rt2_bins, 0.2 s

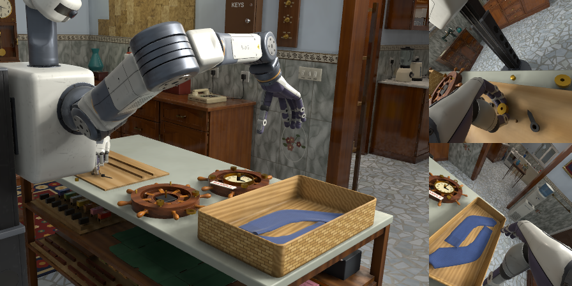R 435 -449 353, 0 0 -100, 100 0 0, 96, tips 15 -12 123, 21 106 124, 4 106 125, -13 107 122, -28 104 102. L 427 406 24, 0 0 -100, 72 70 0, 19, tips 15 -28 124, 24 -61 126, 6 -62 126, -10 -40 66, -21 -39 59. Base. Camera -487 -1147 599, 69 68 -25, 71 -70 3

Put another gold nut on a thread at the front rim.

0 128 128 128 128 128 128 0 128 128 128 128 128 128 128 128 128 128 128 128 128 128 128 128 128 135 128 128 128 248 128 123 127 128 130 127 128 129 127 128 128 127 128 128 126 128 128 128
